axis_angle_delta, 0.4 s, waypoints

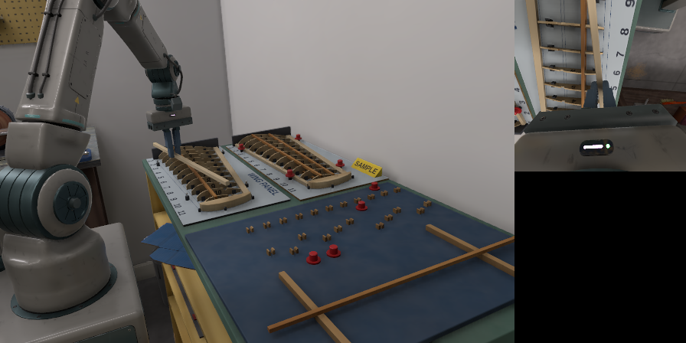R 341 407 83, 0 -1 -100, -98 -18 0, 9. Base. Camera 161 -662 387, 34 88 -34, 92 -39 -7

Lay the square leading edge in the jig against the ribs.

position: -1.2 6.2 -3.3; rotation: 0.05 -0.01 -1.00 7.3; gripper: 0.0
